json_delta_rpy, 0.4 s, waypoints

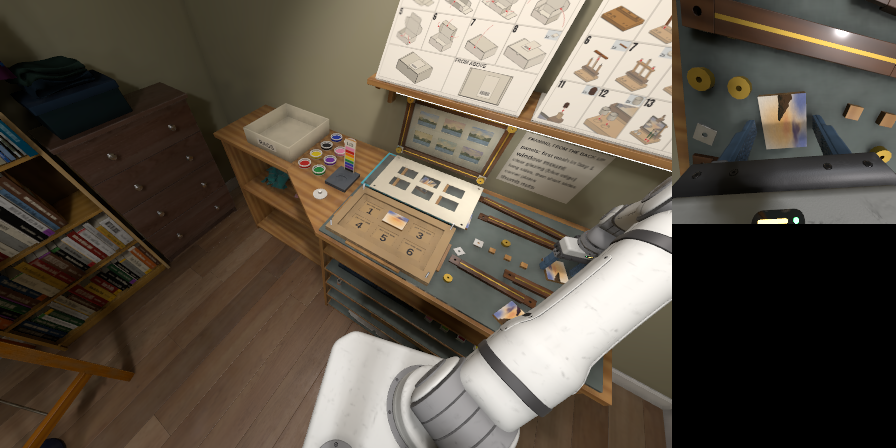R 544 -371 851, 0 0 -100, -1 100 0, 72. Base. Camera -4 172 1526, 59 19 -78, 30 -95 0

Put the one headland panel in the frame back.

{"arm": {"position": {"x": 0.1, "y": 0.2, "z": -6.2}, "grip": 0.45}, "base": {"forward": -0.2, "left": 0.0, "turn_left": 0.0}}
